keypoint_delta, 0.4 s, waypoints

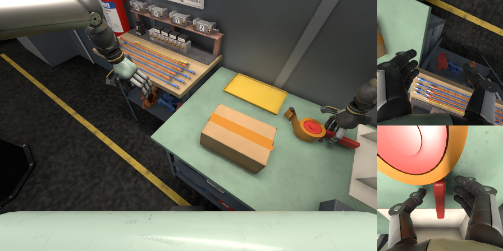R 653 583 355, 14 99 -9, 53 0 85, 58, tips 0 -39 145, 23 38 147, 0 37 147, -23 37 146. L -222 443 493, 20 98 2, -92 18 35, 92, tips 0 56 145, 23 -54 146, 0 -54 146, -23 -54 147. Base. Head 0 55. Camera 620, 0 82 57, 100 0 0

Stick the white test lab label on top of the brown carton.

R500480501498499494502501502t500500500i500500500m500500500r500500500 L499500501497502500505499496t500501500i500500501m500500500r500501500 B500500500
